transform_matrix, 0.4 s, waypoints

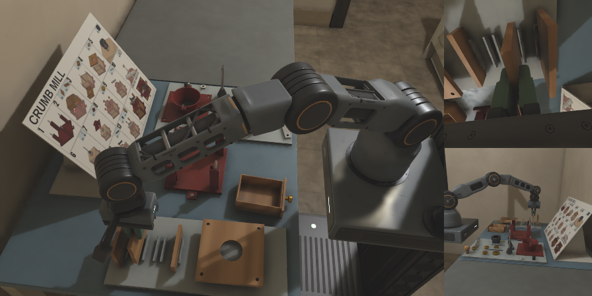R 606 285 103, 0 0 -100, 100 2 0, 7. Base. Camera 399 614 782, 7 -64 -77, -99 -12 2
matrix: -0.015 1.000 0.002 0.606 1.000 0.015 0.002 0.285 0.002 0.002 -1.000 0.103; gripper: 0.007
base: 0.000 0.000 0.000

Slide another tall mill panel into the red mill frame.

matrix: 0.333 0.943 0.002 0.587 0.943 -0.333 -0.023 0.220 -0.021 0.010 -1.000 0.169; gripper: 0.000
